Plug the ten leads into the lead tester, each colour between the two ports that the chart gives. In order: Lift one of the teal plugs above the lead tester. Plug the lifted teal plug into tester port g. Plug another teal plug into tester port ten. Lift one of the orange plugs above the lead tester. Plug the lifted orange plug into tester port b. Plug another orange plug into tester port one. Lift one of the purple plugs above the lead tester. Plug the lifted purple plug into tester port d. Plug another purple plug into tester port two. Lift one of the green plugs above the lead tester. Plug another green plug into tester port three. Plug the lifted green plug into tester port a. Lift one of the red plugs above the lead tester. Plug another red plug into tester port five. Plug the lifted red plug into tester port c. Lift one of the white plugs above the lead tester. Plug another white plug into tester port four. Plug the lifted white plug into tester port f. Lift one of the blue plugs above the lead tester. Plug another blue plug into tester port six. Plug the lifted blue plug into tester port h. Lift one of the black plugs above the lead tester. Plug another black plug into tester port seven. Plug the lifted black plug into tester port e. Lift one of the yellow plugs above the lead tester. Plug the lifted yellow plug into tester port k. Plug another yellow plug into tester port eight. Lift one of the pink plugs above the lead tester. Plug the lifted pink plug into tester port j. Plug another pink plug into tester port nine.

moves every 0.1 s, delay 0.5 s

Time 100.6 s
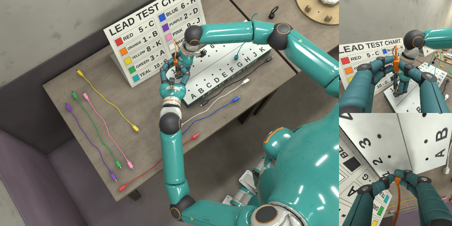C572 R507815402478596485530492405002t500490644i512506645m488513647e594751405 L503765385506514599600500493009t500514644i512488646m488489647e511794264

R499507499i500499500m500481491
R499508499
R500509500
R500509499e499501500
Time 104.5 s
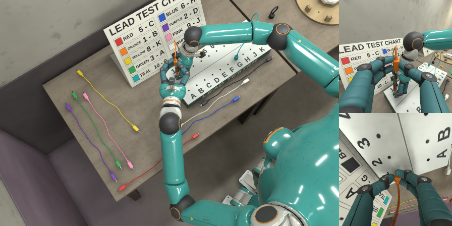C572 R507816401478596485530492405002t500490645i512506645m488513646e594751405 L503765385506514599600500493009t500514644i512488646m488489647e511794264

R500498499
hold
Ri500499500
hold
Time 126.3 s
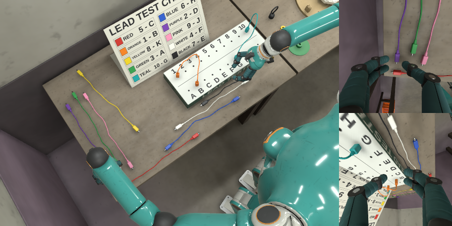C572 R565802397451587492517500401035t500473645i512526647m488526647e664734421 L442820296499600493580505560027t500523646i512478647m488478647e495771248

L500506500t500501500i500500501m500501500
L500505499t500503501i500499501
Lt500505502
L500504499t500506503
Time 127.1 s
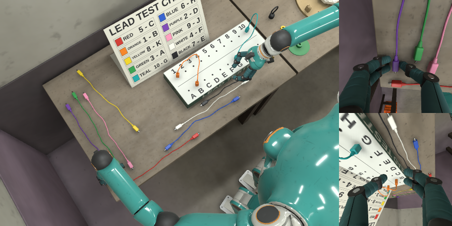C572 R565802397451587492516500401035t500473645i512526647m488526647e664734421 L442832296498600493581506558018t500517644i512482646m488481646e497776249

Lt500497501i500505500m500504500
Lt500502501i500499500m500504500
Lt500498499i500503499m500502499
L499503499t500492497i500507497m500506498
L499497499501500501500t500486494i500512495m500509496
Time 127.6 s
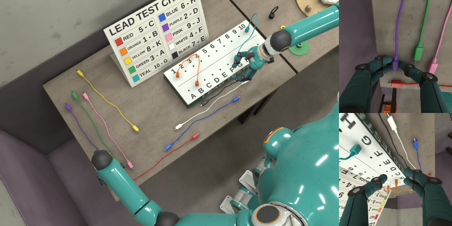C572 R565802397451587492516500401035t500473645i512526647m488526647e664734421 L442831296498600493581505558014t500516644i512485646m488485646e497776249

L498487500503500503500t500485494i500512495m500510496
L498474502506500504500i500512495m500511495
L498465504509501505500
L496461505511501506500
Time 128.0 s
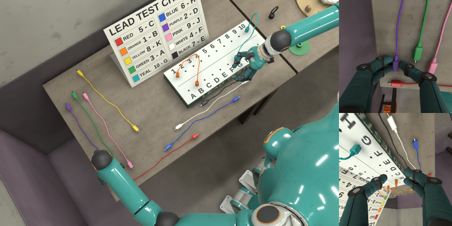C572 R565802397451587492517500401035t500473645i512526647m488526647e664734421 L442831296499600493582505558012t500515645i512487647m488487647e497776249

L495459506513501508500m500510496
L495459506515502509500e500493477
L495459506516502509500
L495460505516502509500
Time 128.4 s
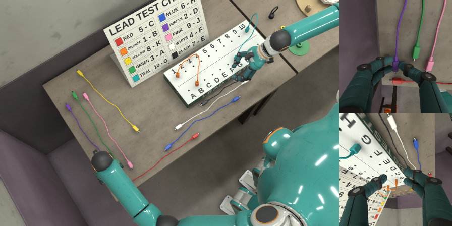C572 R565802397451587492517500401035t500473645i512526647m488526647e664734421 L442826296495600498581505558009t500513644i512488646m488488646e497775245

L496461505517502509500
L496461506517502509500
L497461505516501509500
L498462505516501509500
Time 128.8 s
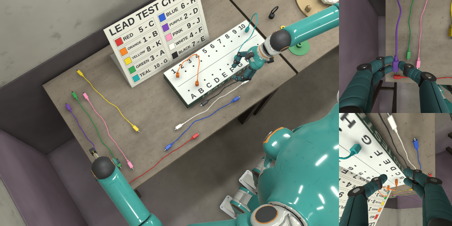C572 R565802397451587492517500401035t500473645i512526647m488526647e664734421 L440810299485598514582504557009t500513644i512488646m488488646e497772236

L499463504517502509500
L499463503517502509500
L499462503516502509500
L500462504516503509500t500491497i500509497m500506498
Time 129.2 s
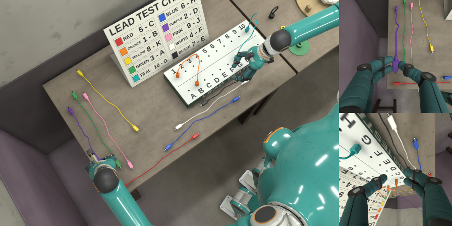C572 R565802397451587492517500401035t500473645i512526647m488526647e664734421 L437790302471587540583502555009t500513644i512488646m488488646e499772228

L503463505516505508500
L507465505515506507500
L512468507514508507500
L517471510513510506500
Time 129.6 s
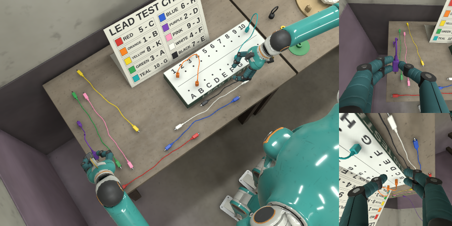C572 R565802397451587492517500401035t500473645i512526647m488526647e664734421 L436773304461569560584501554009t500513644i512488646m488488646e501774223

L524476512511511505500
L531481515510513504500
L535486518509514503500
L539491521508514501500
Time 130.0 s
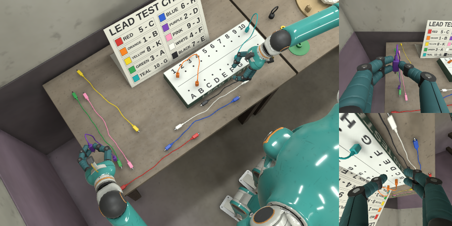C572 R565802397451587492517500401035t500473645i512526647m488526647e664734421 L438757307458548577588499548009t500514645i512488647m488488646e503777222

L542494522507514501500
L545498523506514501500
L547499524505513501500
L548499525505511500500
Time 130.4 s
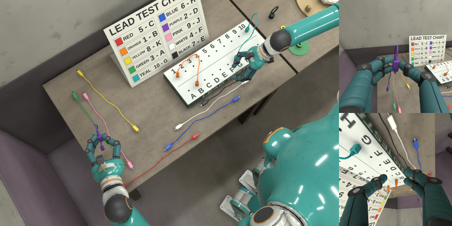C572 R565802397451587492516500401035t500473645i512526647m488526647e664734421 L446746311466533588593500536009t500514645i512488647m488488646e504781224

R500500499 L547499525504510500500
R499501498 L546501525503508500500
R498502495 L545500526502506500500
R497503492500499499500 L545500528501504500500
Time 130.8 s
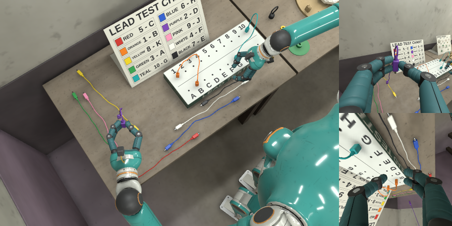C572 R565802397451587492516500401035t500473645i512526647m488526647e664734421 L466742322487521597599500513009t500514645i512488647m488488646e506787229

R496504490500498498500 L545500529500503500500e501506524
R495505488500498497500 L545502529500502500500
R494505487501498497500 L546501529500502500500
R494504487501499498500 L546500529500502500500
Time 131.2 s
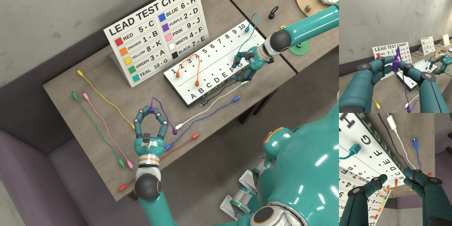C572 R565802396451587492516500401035t500473645i512526647m488526647e664734421 L485742332500515599600500500009t500514645i512488647m488488646e509792234

R495504488500499498500 L543500527500502500500
R496504490500499498500 L539501525
R497503493500499499500 L534501522500501500500
R499502495500499499500 L529501519500501500500
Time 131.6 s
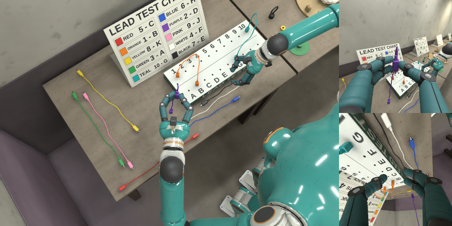C572 R563804392454588491519500402035t500473645i512526647m488526647e659737422 L507742346506514599600500494009t500514645i512488647m488488646e509794244

R499501497 L524501515
L518501512500501500500
L513500509
L508500506500501500500
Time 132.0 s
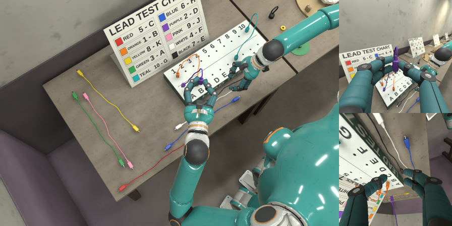C572 R561805387456589491520500402035t500473645i512526647m488526647e653740423 L523742357508514599600500492009t500514645i512488647m488488646e510795259

L504500503
hold
hold
L500500500
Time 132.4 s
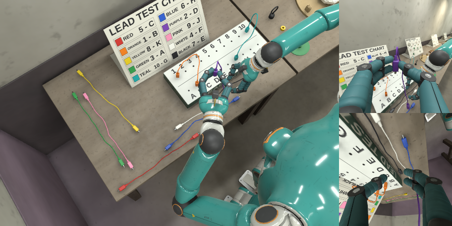C572 R561806385457590490521500402035t500473645i512526647m488526647e652741424 L536743365509514599600500491009t500514645i512488647m488488646e513796268

hold
hold
hold
hold
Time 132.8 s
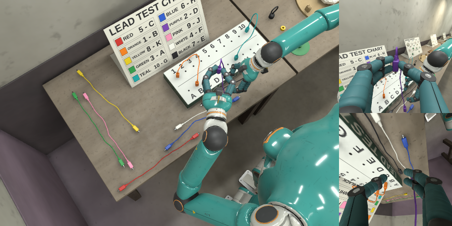C572 R561806385457590490521500402035t500473645i512526647m488526647e652741424 L538743367510514598599500490009t500514645i512488647m488488646e514795271

hold
hold
hold
hold
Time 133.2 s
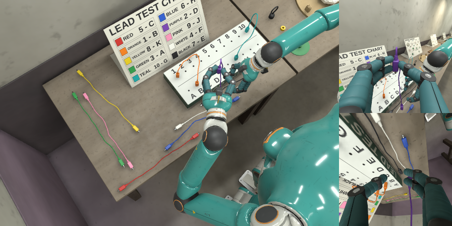C572 R561806386457590490521500402035t500473645i512526647m488526647e652741424 L538743367510514598599500490009t500514645i512488647m488488646e514795271

hold
hold
hold
hold
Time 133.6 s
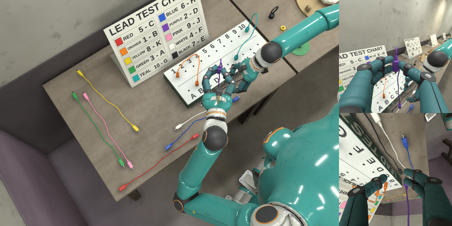C572 R561806386457590490521500402035t500473645i512526647m488526647e652741424 L538743367510514598599500490009t500514645i512488647m488488646e514795271

hold
hold
hold
hold
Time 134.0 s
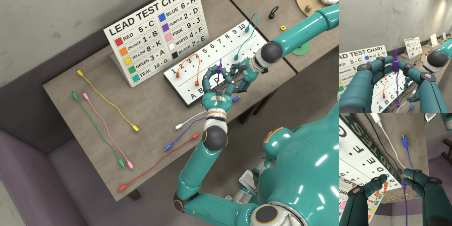C572 R561806386457590490521500402035t500473645i512526647m488526647e652741424 L538743367510514598599500490009t500514645i512488647m488488646e514796271

hold
Lt500490496
hold
hold
